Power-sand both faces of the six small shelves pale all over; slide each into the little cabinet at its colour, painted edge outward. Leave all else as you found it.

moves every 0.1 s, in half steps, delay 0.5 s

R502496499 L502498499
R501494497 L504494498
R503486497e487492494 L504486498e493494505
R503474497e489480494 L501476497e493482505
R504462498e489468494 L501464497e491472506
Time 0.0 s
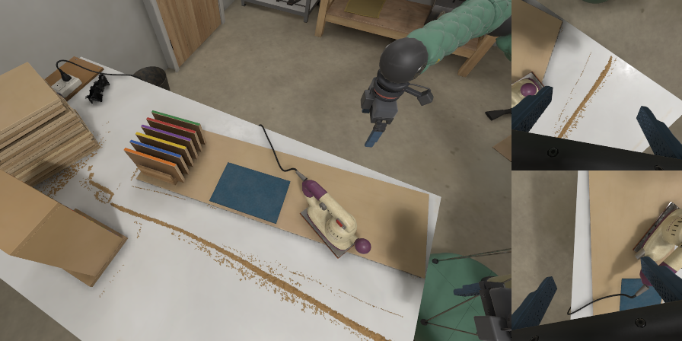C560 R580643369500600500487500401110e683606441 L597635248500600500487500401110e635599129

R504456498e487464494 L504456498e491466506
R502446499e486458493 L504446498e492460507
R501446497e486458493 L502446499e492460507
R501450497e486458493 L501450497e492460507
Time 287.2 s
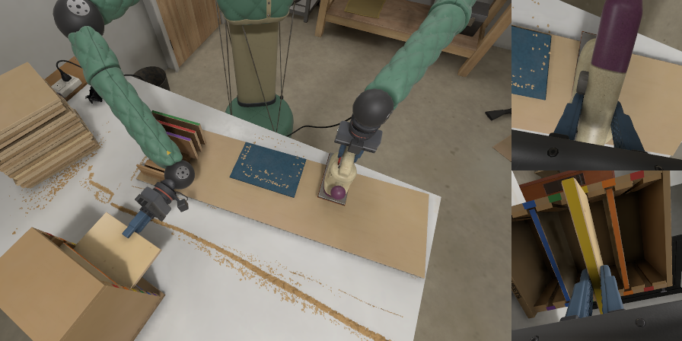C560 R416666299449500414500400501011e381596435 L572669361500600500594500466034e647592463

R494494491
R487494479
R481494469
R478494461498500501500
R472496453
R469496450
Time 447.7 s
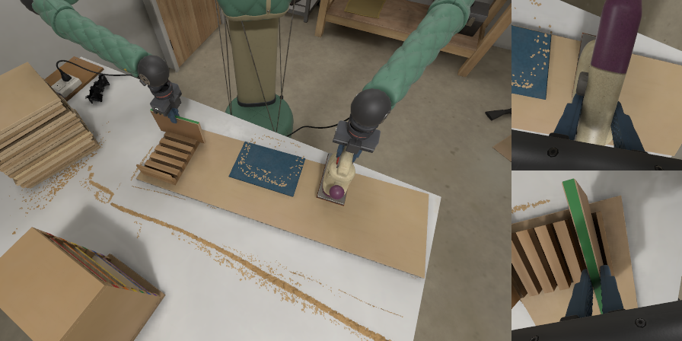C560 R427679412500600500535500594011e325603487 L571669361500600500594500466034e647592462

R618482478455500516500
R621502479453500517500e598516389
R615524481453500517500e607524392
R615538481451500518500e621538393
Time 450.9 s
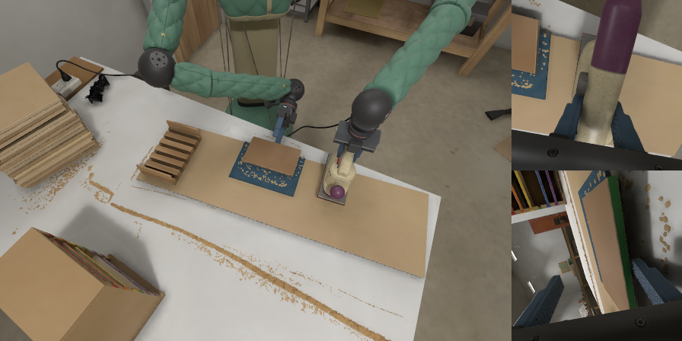C560 R520699401467531411511595529090e424632429 L571669361500600500594500466034e647592462

R472446576511502495500
R479462560509502496500
R484468541506502498500
R491480525
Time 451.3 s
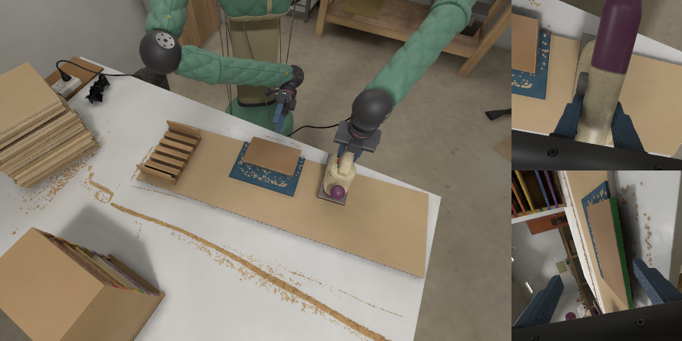C560 R518692415469536412513593534090e436606422 L572669361500600500594500466034e646591462

Re548426502
R498496505e542436502
R494496502500500500500e539438501 Le487510488
R499494503502500499500
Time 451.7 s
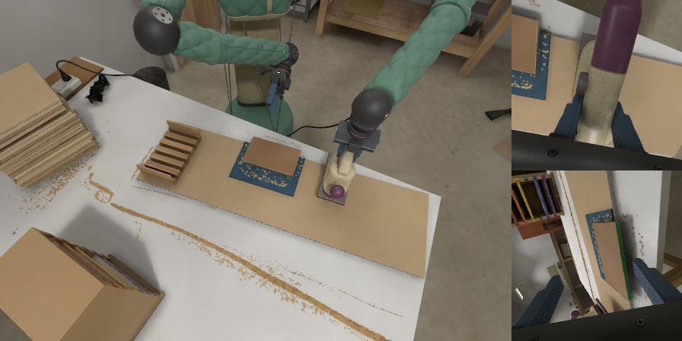C560 R514682429469543415515590540090e437594422 L571669361500600500594500466034e646592462

hold
hold
hold
R499498503
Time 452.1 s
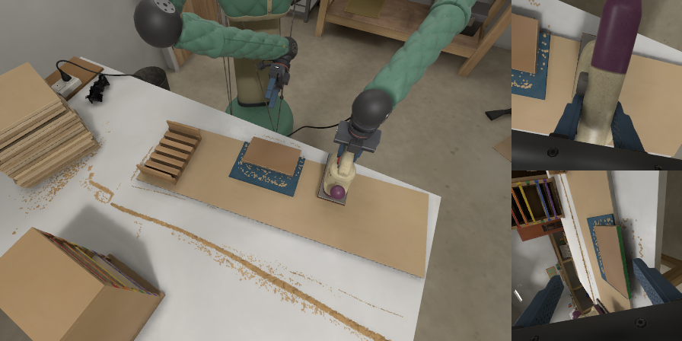C560 R513681431469543415515590540090e442588422 L572669361500600500594500466034e647592462

hold
R498496501500496500493 L496486506
R494494490498490501500 L489486509
R486488467494476500469 L476486514
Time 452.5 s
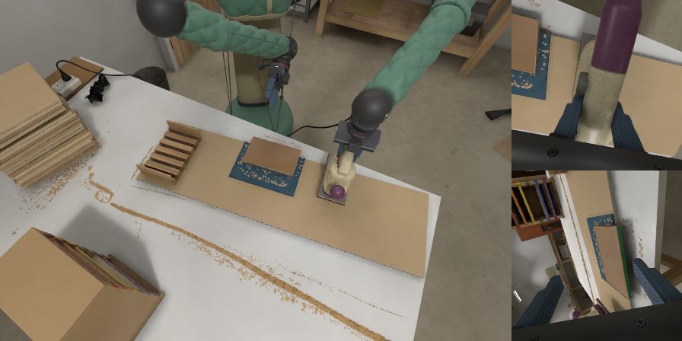C560 R513681431469544416515590541090e444585422 L571669362500600500594500466034e646592462

R479480431488452498500e452412509 L458486524
R472476414487438499470e433390516 L447486530
R475474422489440500500e431402521 L444488533
R481480437491448499500e435430522 L450490531
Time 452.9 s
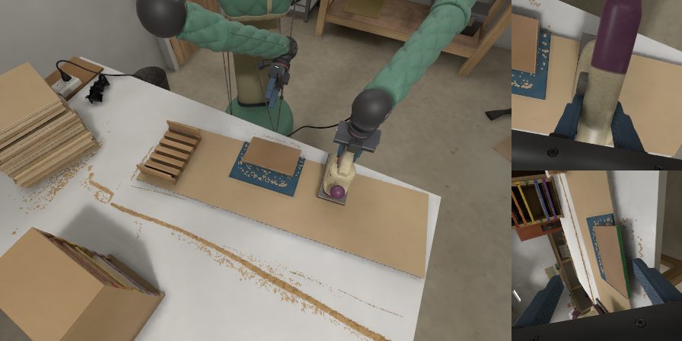C560 R513681430471544415514590541085e443583422 L571669362500600500594500466034e646592462

R486478439491450499482e413458520 L453486528
R490482433491448499500e366498520 L446488533
R497482428490442497500e340524526 L433488538
R501484422491438495493e341538534 L422490542
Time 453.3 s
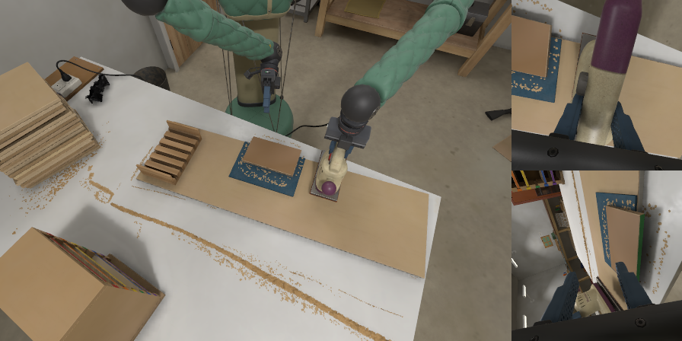C560 R509678418497537407503593537038e435568424 L564669365500600500594500466034e645591461

R515484420491434493500e345562539 L421490545500502500500
R526486425493436494495e362596537 L431492543e464508476
R531488433494446496500e389616530 L441498537e464508476
R535492443495460498500e427622521 L453504528e465512477
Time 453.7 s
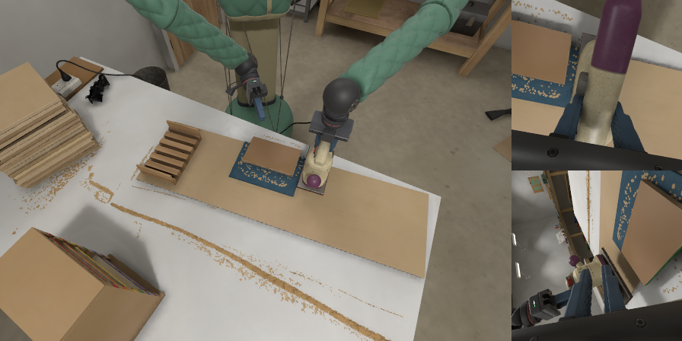C560 R507674402536531412489595529014e407559430 L552669373500600500594500466034e642592459

R541498462497478499500e472604505 L473518519e474520483
R545496478e503576492 L489520511e480522487
R542488487e518548486 L500516504e483516490
R532498494e519544488 L503520507e484522492
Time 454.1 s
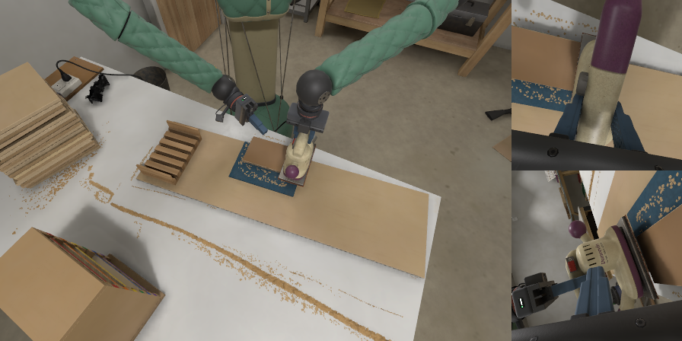C560 R511671385573524436482597516000e378574438 L536670381500600500594500465034e637592455

L503506503e485516491
R509496496 L500508504e485516491
R503496486 Le485518491
R501494476
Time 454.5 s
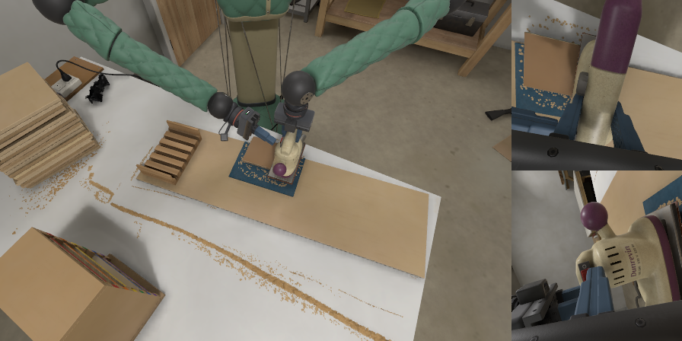C560 R518671377581523446481597512000e374585439 L530675384500600500594500465034e634594454

R502494478
R501494493
R482494503e489512505
R468494511e477510513
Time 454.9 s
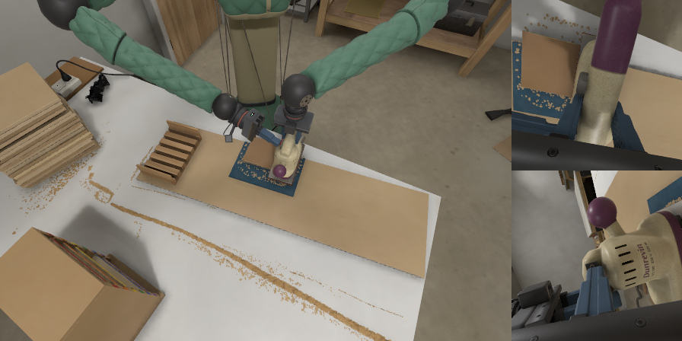C560 R520671376581523446481597512000e375590438 L530677384500600500594500466035e634596453

R474496511e482512509
R491496506e496514502
Re506514498
hold
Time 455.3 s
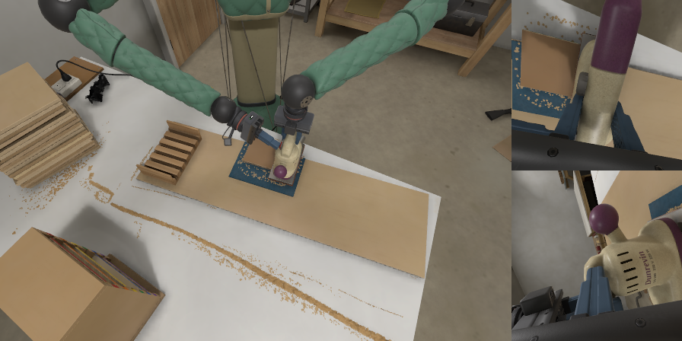C560 R520671374581523447481597512000e374591439 L531677384500600500594500467035e634596453

R502496504
hold
hold
hold
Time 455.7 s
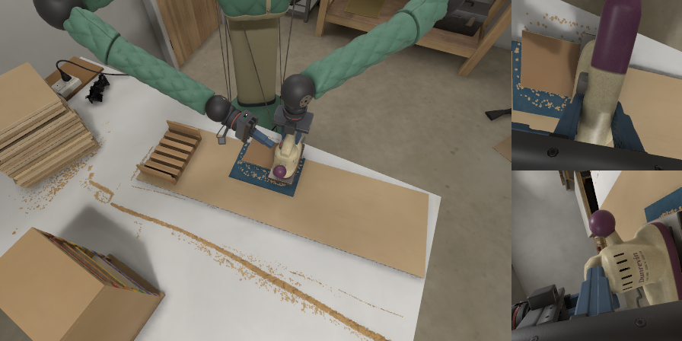C560 R515671375581522446481597512000e370591441 L530677384500600500594500466035e634596453

hold
hold
hold
hold
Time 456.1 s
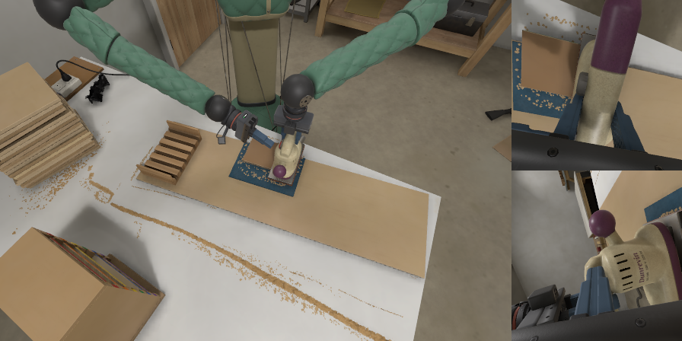C560 R515671375581522446481597512000e370590441 L530677384500600500594500466035e634596453

hold
hold
hold
hold
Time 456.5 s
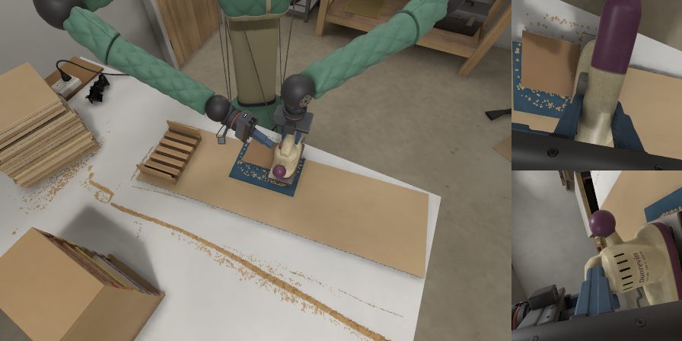C560 R515671375581522446481597512000e370590441 L530677384500600500594500466035e634596453

hold
hold
hold
hold
